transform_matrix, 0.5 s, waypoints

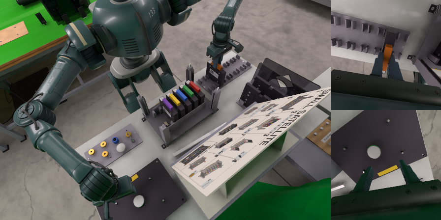R 544 -387 112, 0 0 -100, -27 -96 0, 62. L 310 263 124, 0 0 -100, 0 -100 0, 14. Base. Camera 731 -255 763, -49 23 -84, 57 81 -11
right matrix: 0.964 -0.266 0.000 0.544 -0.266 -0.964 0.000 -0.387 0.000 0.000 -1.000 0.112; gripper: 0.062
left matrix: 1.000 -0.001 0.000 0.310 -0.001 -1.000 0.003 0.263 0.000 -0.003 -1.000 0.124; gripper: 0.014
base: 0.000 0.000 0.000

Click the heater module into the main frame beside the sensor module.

right matrix: 0.964 -0.266 0.001 0.544 -0.266 -0.964 0.000 -0.387 0.001 0.000 -1.000 0.112
left matrix: 1.000 -0.001 0.001 0.340 -0.001 -1.000 0.003 0.257 0.001 -0.003 -1.000 0.218; gripper: 0.000
